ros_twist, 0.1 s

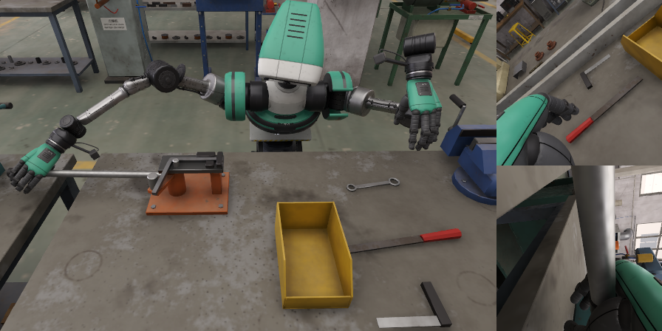R 554 -830 45, 19 -70 -69, 98 5 21, 21, tips 15 29 124, 21 65 125, 4 65 125, -12 66 122, -27 68 109. L 569 263 240, 0 0 -100, -100 0 0, 96, tips 15 12 123, 21 -106 124, 4 -106 125, -13 -107 122, -28 -104 102. Camera 1269 -168 707, -77 1 -64, 1 100 0

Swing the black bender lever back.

right_twist: {linear: {x: 0.002, y: 0.007, z: 0.000}, angular: {x: 0.01, y: -0.03, z: 0.03}}
right_gripper: {position: 0.006}
right_thumb: {thumb_x: 0.000, thumb_y: 0.000, thumb_z: 0.000}
right_index: {index_x: 0.000, index_y: 0.000, index_z: 0.000}
right_middle: {middle_x: 0.000, middle_y: 0.000, middle_z: 0.000}
right_ring: {ring_x: 0.000, ring_y: 0.000, ring_z: 0.000}
right_little: {little_x: 0.000, little_y: 0.000, little_z: 0.000}
left_twist: {linear: {x: 0.002, y: 0.000, z: -0.006}, angular: {x: 0.00, y: 0.00, z: 0.00}}
left_gripper: {position: 0.096}
left_thumb: {thumb_x: 0.000, thumb_y: 0.000, thumb_z: 0.000}
left_index: {index_x: 0.000, index_y: 0.000, index_z: 0.000}
left_middle: {middle_x: 0.000, middle_y: 0.000, middle_z: 0.000}
left_ring: {ring_x: 0.000, ring_y: 0.000, ring_z: 0.000}
left_little: {little_x: 0.000, little_y: 0.000, little_z: 0.000}
